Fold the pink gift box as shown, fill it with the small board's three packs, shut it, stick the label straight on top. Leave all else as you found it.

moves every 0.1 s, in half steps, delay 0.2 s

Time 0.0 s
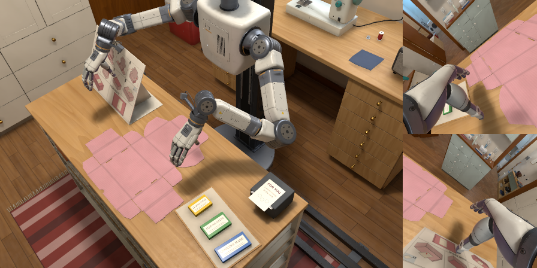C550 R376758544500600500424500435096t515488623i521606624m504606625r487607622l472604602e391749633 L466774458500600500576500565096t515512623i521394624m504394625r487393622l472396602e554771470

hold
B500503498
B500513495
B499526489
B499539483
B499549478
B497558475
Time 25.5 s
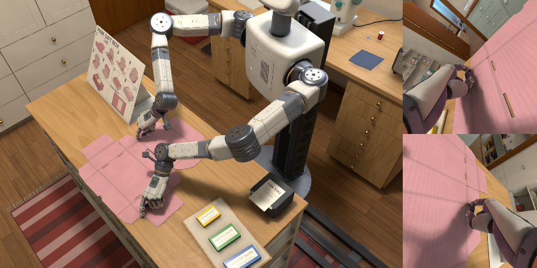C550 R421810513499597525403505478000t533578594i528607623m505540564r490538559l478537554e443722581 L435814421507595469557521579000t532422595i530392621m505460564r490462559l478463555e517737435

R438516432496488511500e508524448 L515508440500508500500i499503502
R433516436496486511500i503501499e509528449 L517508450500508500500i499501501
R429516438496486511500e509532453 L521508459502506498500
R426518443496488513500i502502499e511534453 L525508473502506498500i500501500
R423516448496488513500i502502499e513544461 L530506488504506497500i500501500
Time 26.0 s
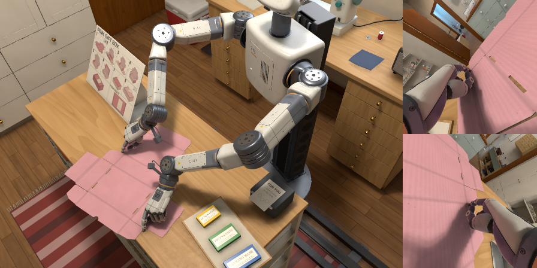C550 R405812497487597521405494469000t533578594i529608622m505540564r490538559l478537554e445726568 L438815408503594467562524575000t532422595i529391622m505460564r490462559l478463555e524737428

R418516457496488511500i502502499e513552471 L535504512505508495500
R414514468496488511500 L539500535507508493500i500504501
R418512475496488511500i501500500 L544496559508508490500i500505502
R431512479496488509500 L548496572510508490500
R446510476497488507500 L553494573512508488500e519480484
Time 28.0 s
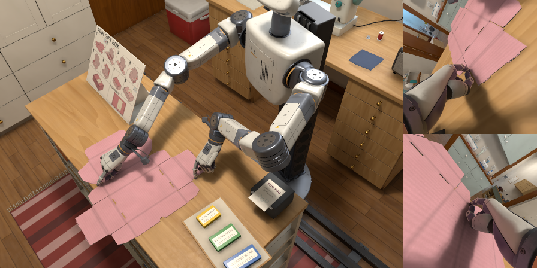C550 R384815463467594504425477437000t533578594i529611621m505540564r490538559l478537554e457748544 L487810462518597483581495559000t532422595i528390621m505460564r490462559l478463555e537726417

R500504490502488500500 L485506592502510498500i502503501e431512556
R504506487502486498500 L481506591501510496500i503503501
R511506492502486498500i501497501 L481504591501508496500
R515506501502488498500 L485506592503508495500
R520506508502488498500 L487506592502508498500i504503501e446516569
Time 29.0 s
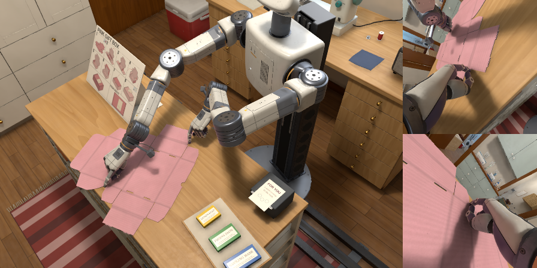C550 R389815463467594498439477424000t533578594i529611621m505540564r490538559l478537554e452747553 L480810506516597481587495548000t532422595i529390621m505460564r490462559l478463555e507733448

R542502506505492495500 L500506561502506498500i503504501e491560538
R539502503505494495500 L503506548502506498500e497560529
R533502500506496497500 L502504532e501546518
hold
L501504504501502496500
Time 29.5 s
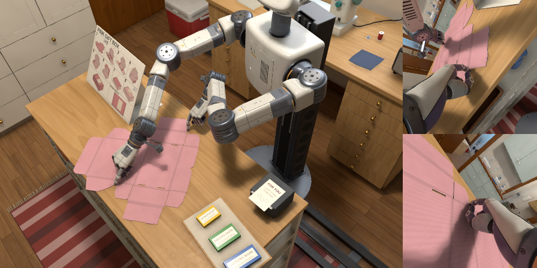C550 R399814464470595498444481419000t533578594i529610621m505540564r490538559l478537554e448744559 L479810522515597480590495544000t532422595i529390621m505460564r490462559l478463555e503744460

hold
Li501504502
R500500502 L500502502
R500474502 L500478500e505510493
R500442502 L500454492i500503501e508506480
R501416506i500499500 L499442462500506500500i499499499e512466455
R507412515502504498500i499503499 L499450429499510504500i498497499e517414430
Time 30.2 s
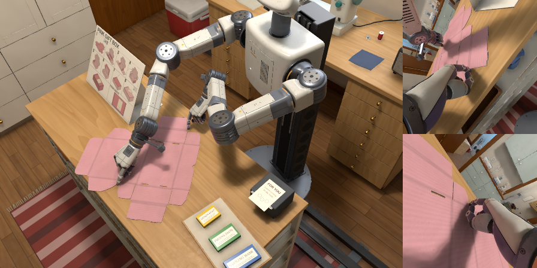C550 R400813465470595499444482419000t533578594i530607622m505540564r490538559l478537554e448742560 L479809523516597481590494543000t532422595i531393623m505460564r490462559l478463555e503748461

R513436534503518495500i499504499 L498460405499512504500i499497499e533398406
R518468552504530491500 L498466394501514504500e554424398
R521492567504538491500 L495470391501514504500e571450393
R522500573504540491500 L495470391499514506500e582464397
R525502575504540491500 L496470393499514506500
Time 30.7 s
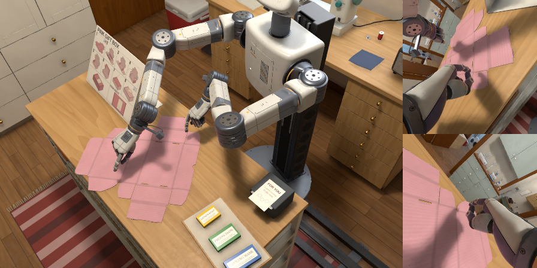C550 R402797469472596503438484423000t533578594i529609622m505540564r490538559l478537554e445731567 L479798508513597479593496537000t532422595i529391622m505460564r490462559l478463555e510732444

R523502575506540491500e495484527 L498472393499514504500
R523500575506540491500 L492474396499514504500e603486419
R523502575506542491500 L485478399499514506500
R523504577506542489500 L476482407499514506500
R523502575504540489500 L465486415499514506500
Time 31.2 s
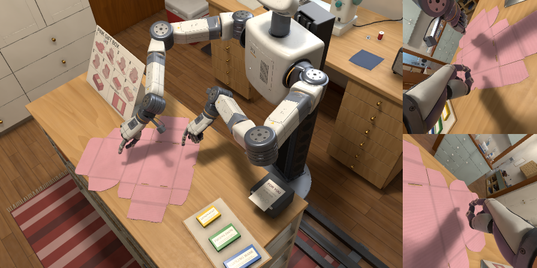C550 R409796490483597515413492451000t533578594i529610622m505540564r490538559l478537554e443727575 L477790478505597478597501524000t532422595i529390622m505460564r490462559l478463555e533725420

R523504575504540489500 L455492423499514506500
R521504575506542491500 L448498431501516506500
R521504575506540491500e499494525 L439504436502518508500e528502488
R519502570506538491500 L430510442500520508500e509502496
R518502560505530493500 L419514450498520509500e489506504
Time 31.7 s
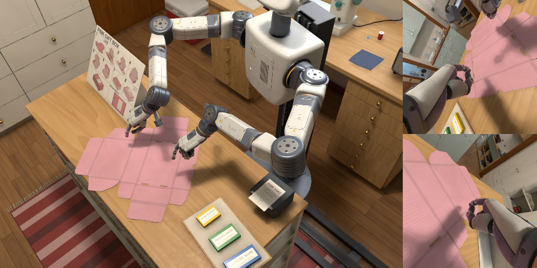C550 R415796509498598521401501483000t533578594i529610622m505540564r490538559l478537554e442727584 L468787458497597478599505511000t532422595i529390622m505460564r490462559l478463555e550725411

R515502544503524493500 L411520460500518508500e475512509
R507502525 L402524466500518508500
R502502508502506498500 L398526469500518508500
L399528471500520508500
L399528471500520510500e439518532
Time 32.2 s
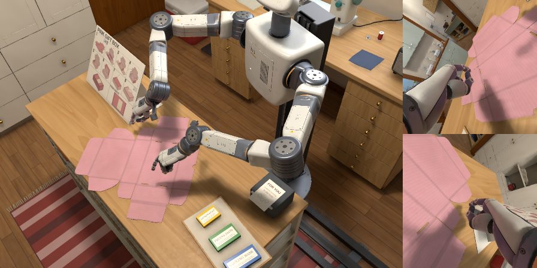C550 R419797522508597523400507507000t533578594i529610622m505540564r490538559l478537554e442727590 L449790446488597479599511497000t532422595i529390622m505460564r490462559l478463555e546727412

L397530471502520510500e434514539
L397528471500518508500
L401526472500518508500
L410522475500516508500
L423520478500514508500
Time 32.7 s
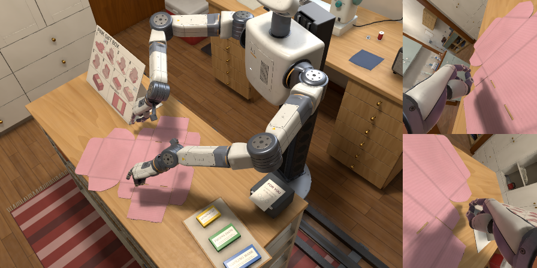C550 R419797522509597524401507508000t533578594i529610622m505540564r490538559l478537554e442727590 L421797438478596482596518478000t532422595i529390622m505460564r490462559l478463555e531731421

L440518485501510506500
L464512495500506502500
L484508499
hold
hold
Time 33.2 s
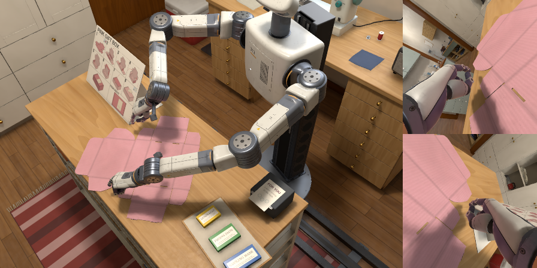C550 R419797522509597524401507508000t533578594i529610622m505540564r490538559l478537554e442727590 L404802433472595484592522469000t532422595i529390622m505460564r490462559l478463555e519744434

L500500502
hold
hold
hold
hold
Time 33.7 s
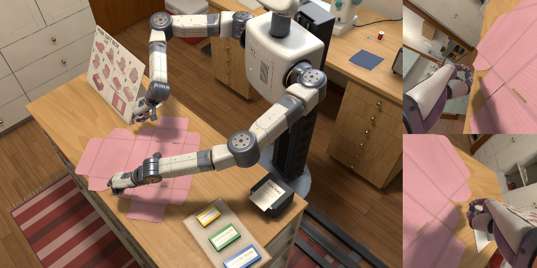C550 R419797522509597524401507508000t533578594i529610622m505540564r490538559l478537554e442727590 L403802433472595484592522468000t532422595i529390622m505460564r490462559l478463555e518744434

R500500502
hold
R500500502
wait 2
R502516500 L502516500
R502532502 L502532502
R502542502 L502542502
R500538500 L500538500
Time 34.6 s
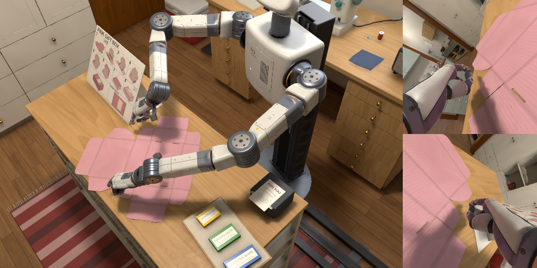C550 R420799522509597524401507508000t533578594i529610622m505540564r490538559l478537554e442727590 L403804433472595484592522468000t532422595i529390622m505460564r490462559l478463555e518744434

R502534500 L500536500
R502532500 L500532500
R500530500 L500530500
R500528500 L500526500
R500516500 L500518500
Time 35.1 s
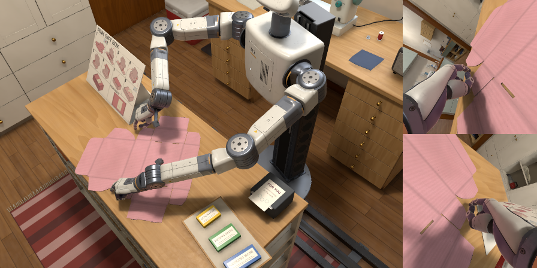C550 R420807522509597524401507508000t533578594i529610622m505540564r490538559l478537554e442732589 L403812433472595484592522468000t532422595i529390622m505460564r490462559l478463555e517751437

hold
hold
R498506500
Ri501499500 Li500502501
R500506492i501499500e500496490 L503504507i500503501
R504506477i501499500e501498471 L512502522499500494500
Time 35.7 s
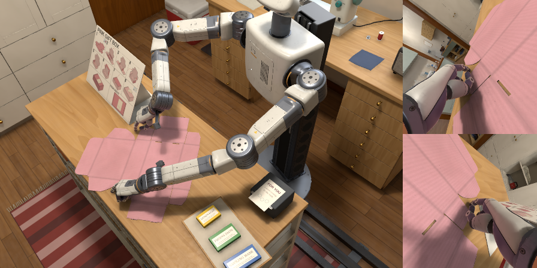C550 R420810522508597523400506508000t533578594i528611621m505540564r490538559l478537554e442734588 L403815433471594484592523468000t532422595i529389621m505460564r490462559l478463555e517753439

R509506462i502498500 L521500533497502493500e508460476
R512504455 L525500536497502493500
R511504463 L520502529498500492500i501503501
R504504481i503497501 L511504516
R501504496500496498500i502496502 L512502508499498496500
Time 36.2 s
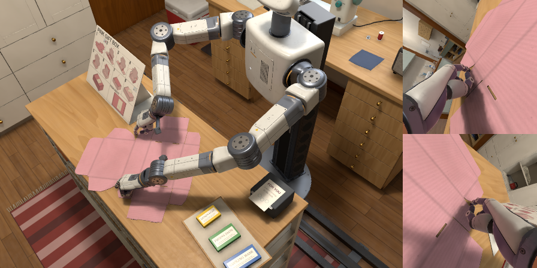C550 R421810515508597524401506508000t533578594i528611620m505540564r490538559l478537554e442734582 L408814439474595483592520467000t532422595i528389621m505460564r490462559l478463555e519747435

R499504506500490498500i503496502 L527502505497494496500i502504501
R502504512502482498500i503496502 L548500507497490494500
R507506517501478496500 L565500508498486490500i502505501
R512506522501474496500 L574500514500482488500i501505502
R521506526501472496500i501495502 L577500522498480488500e540482464
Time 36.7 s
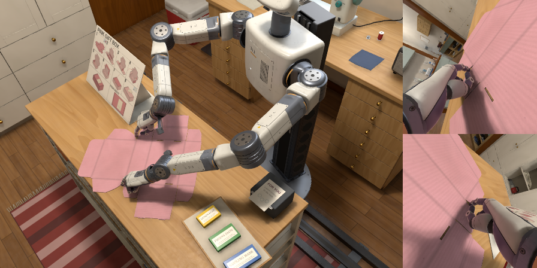C550 R422810515506597524400506502000t533578594i529611621m505540564r490538559l478537554e442734582 L413814441477595481594517471000t532422595i529389620m505460564r490462559l478463555e521740430

R528506531501472496500 L581498527498480488500i501506502
R535504534501472496500 L579496532497480486500i501507503
R536504538502472498500i499494502e502488553 L580496534497478484500
R538506540502472498500i499493502e504488550 L579496538499478484500i501507502
R540506539501472496500i499493502 L579498540499478484500i501507502
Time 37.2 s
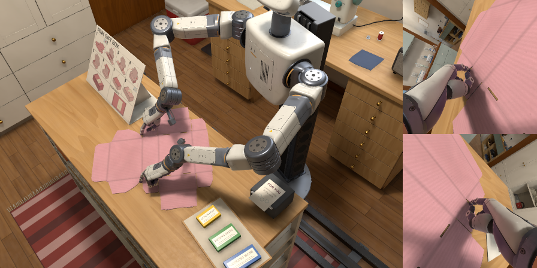C550 R428810522500597525403506477000t533578594i531612621m505540564r490538559l478537554e442732593 L435812447489597477599509489000t532422595i529389621m505460564r490462559l478463555e531735421

R541506535501472496500i499493502 L576498536499480486500e511486492
R541504533502470498500 L578498536499480484500
R538506527504470497500 L579498530501480484500
R532506520503472495500 L579500528501480485500
R524506510503472495500i500494502e505494526 L581502521500478490500i500505502
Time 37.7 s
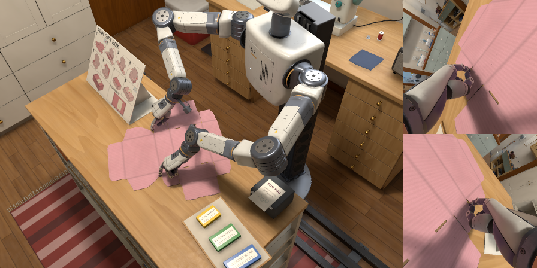C550 R436810530494597524410505457000t533578594i529610621m505540564r490538559l478537554e444731605 L452811455501597476600500506000t532422595i529390621m505460564r490462559l478463555e536733418

R516506499502470498500e505490513 L581504517500478492500
R506506487502470498500 L582504511501478494500
R502506477504470497500i502495502 L581506509499480494500
R501506471503470495500 L581506509499480496500i499505502
R502508469503472495500i504498501 L576506512501480496500e515508493
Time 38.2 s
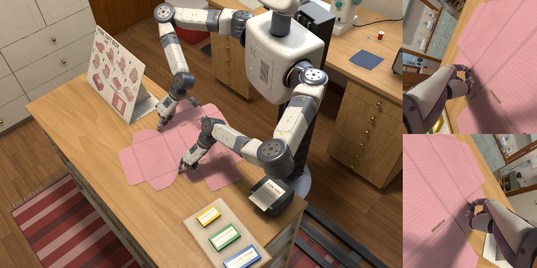C550 R440810530488597522425505434000t533578594i526606622m505540564r490538559l478537554e445729611 L474810461511597478596495526000t532422595i530391622m505460564r490462559l478463555e541733415

R502508469504474497500 L571506511501480496500e509504496
R505508473504476497500i505500500 L559504509499484494500i500505501e506506497
R504508477504480497500 L546504507499486494500e502510500
R503508483504486497500i505501500 L532504506e500506500
R502510489i505502500 L517506503501496496500
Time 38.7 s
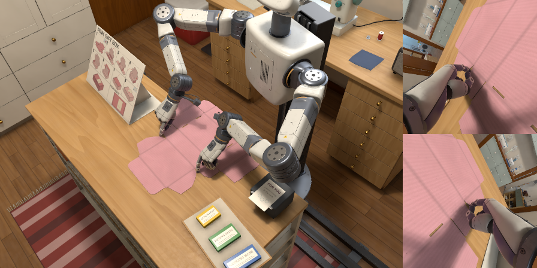C550 R440810523483597519440506420000t533578594i527605623m505540564r490538559l478537554e444728608 L491810464514597480591495541000t532422595i529391622m505460564r490462559l478463555e545735413

hold
hold
Ri504501499
Ri504502498
R499508494 L497504493
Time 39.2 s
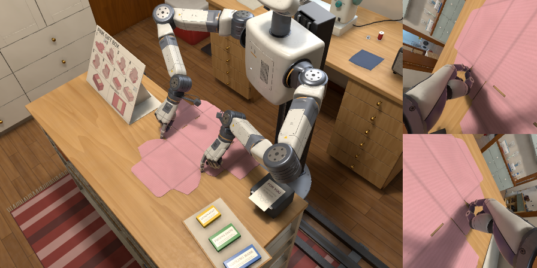C550 R440810522482597518443505418000t533578594i528606624m505540564r490538559l478537554e444728607 L495810465515597481590495543000t532422595i529390621m505460564r490462559l478463555e545736413

R496508491504500497500i505504498 L491504487
R493508487i504505498 L489506484i499504502
R493508487i503505498 L491508483i498503502
R494508489504500497500 L493508485i499501501
Li499500500
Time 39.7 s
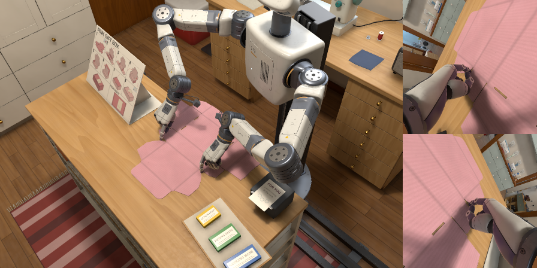C550 R440810520483597518443505418000t533578594i531610621m505540564r490538559l478537554e444728606 L493810463514597481590495543000t532422595i529394623m505460564r490462559l478463555e546736413

Ri500501499 Li499500500
Ri500501500 Li499499500
Ri499500500 Li499498500
R498506502504502497500i499500500 L495508495499502496500
R500506508502506500500i499499500 L489508494499506496500
R501506514502510500500i499499501 L485508495501508496500i500500499
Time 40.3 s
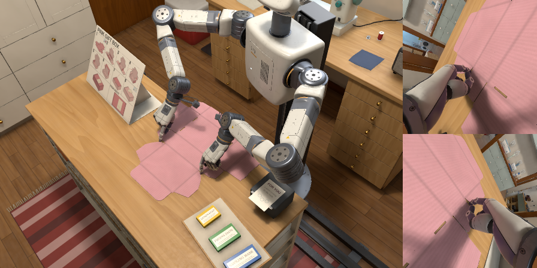C550 R439810519483597518443506418000t533578594i531612620m505540564r490538559l478537554e444728605 L493810462514597481590495543000t532422595i528394623m505460564r490462559l478463555e547735412

R503504516502510500500i498499501 L483506497501508494500i501499499
R503504514504508497500i498498501 L487506498501506494500i502498499
Ri498495502 Li503494498
Li504494498
Ri499494503 Li504494497
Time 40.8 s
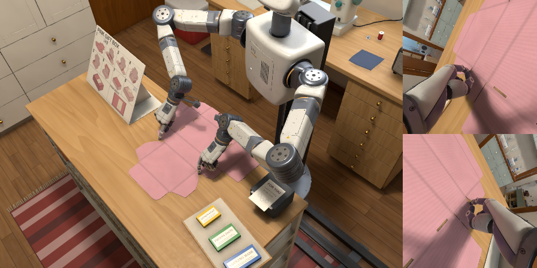C550 R440810522485597520439506421000t533578594i529615619m505540564r490538559l478537554e444729606 L490810462514597480592495538000t532422595i526394623m505460564r490462559l478463555e547735412

Ri499493503 Li504496498
Ri500493503
L496504499i503499500
Ri500493502 Li503500500
Ri500492503 Li502501500
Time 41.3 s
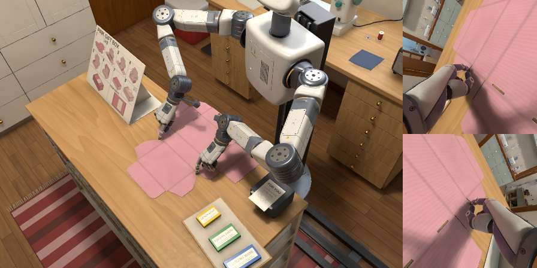C550 R440810522485597520438506422000t533578594i529613620m505540564r490538559l478537554e444729606 L490810462514597480593494537000t532422595i529387620m505460564r490462559l478463555e547735412

R499506504 Li502502500
Ri500492503e499492494 Li501503501e496496503
L498506500i501502501
Ri500493502e498490490 Le494490503
Ri500493502 Li501502501
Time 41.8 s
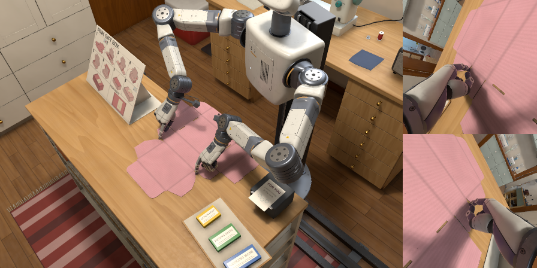C550 R440810522485597520438506422000t533578594i529611621m505540564r490538559l478537554e444728607 L490810461514597480593494537000t532422595i530388620m505460564r490462559l478463555e547735412

Re498490490 Li501504502e494488503
R500510502e498488490 Le494488503
Re498486488 Li500505502e493486505
Ri500495501e498488488 Le495486505
Re500486488 Le495486505
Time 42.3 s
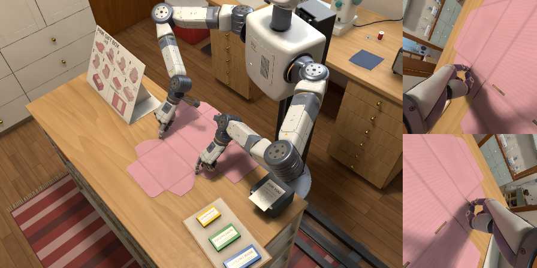C550 R440810522485597519438506422000t533578594i528609622m505540564r490538559l478537554e444725605 L490810462514597480593494537000t532422595i529388621m505460564r490462559l478463555e546732413

Re499484486 Li500505502e495484507
Re499484486 Li500505502e493484507
Re499486486 Li500506502e493482507
Ri500494502e502486487 Le493484507
Re502486487 Le496484509
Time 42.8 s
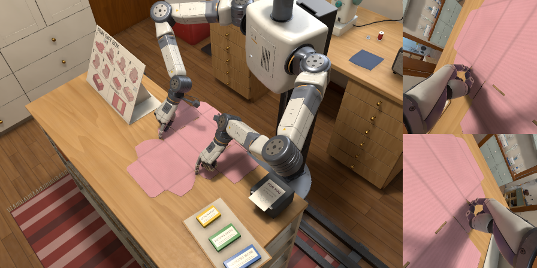C550 R440810522485597519438506422000t533578594i528609621m505540564r490538559l478537554e444721603 L490810462514597480593494537000t532422595i529388621m505460564r490462559l478463555e545728414

Re501484485 Li500506502e494482509
Re503486485 Li500506502e496484509
Ri501495502e503486485 Li500507502e496484509
Re503486485 Le496484511
Ri501496502e505486485 Le494482511
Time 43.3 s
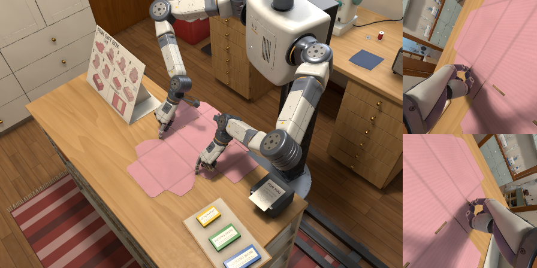C550 R440810522485597519438506422000t533578594i528608621m505540564r490538559l478537554e444717601 L490810462514597480593494537000t532422595i529389621m505460564r490462559l478463555e544723416

Re505484485 Le494482511
Ri501497501e505486485 Le494482511
Re505486485 Li500507503e496484511
Ri501497501e507486484 Le496484513
Re507484482 Le497482515
